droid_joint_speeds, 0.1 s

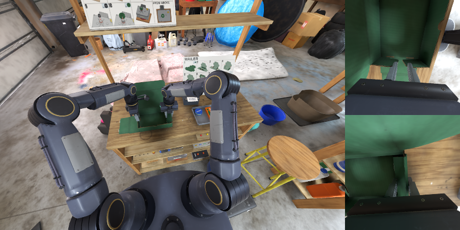R joints -8 52 8 81 -30 55 33, 542 -90 920, 1 3 -100, 0 -100 -3, 28. L joints 0 51 20 76 -36 70 -58, 541 120 953, -9 0 -100, -100 0 9, 27. Torso joints 554. Base. Head -12 52. Camera 43 -13 1561, 61 -13 -78, -20 -98 0

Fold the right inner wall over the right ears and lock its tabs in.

[0.00, 0.00, 0.00, 0.00, 0.00, 0.00, 0.00, 0.83, 0.00, 0.00, 0.00, 0.00, 0.00, 0.00, 0.00, 0.73, 0.000, 0.000, 0.000, 0.00, 0.00, 0.00]
